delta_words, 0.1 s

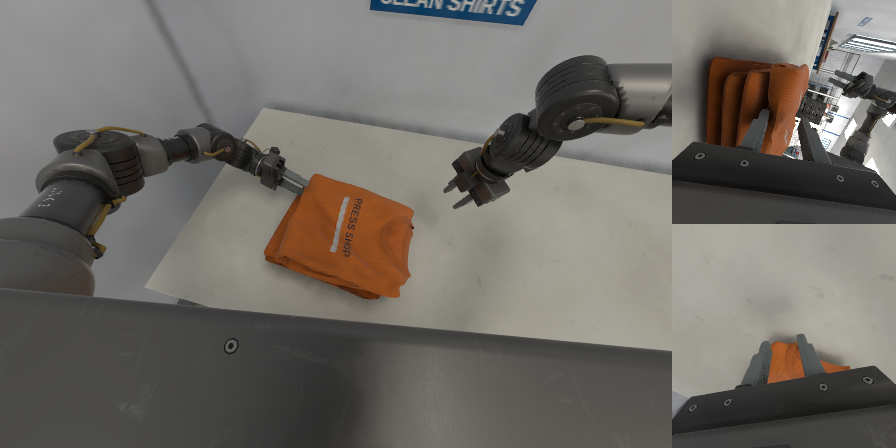R 293 473 352, -8 98 19, 37 21 -90, 36. L -98 550 442, 89 31 -34, 29 -95 -11, 41. Base. Head 5 60. Camera 645, 0 87 50, 100 0 0

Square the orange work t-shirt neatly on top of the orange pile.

R right 0 L left 11 up 2 away 4 tipaway 0 B500500500 E500500
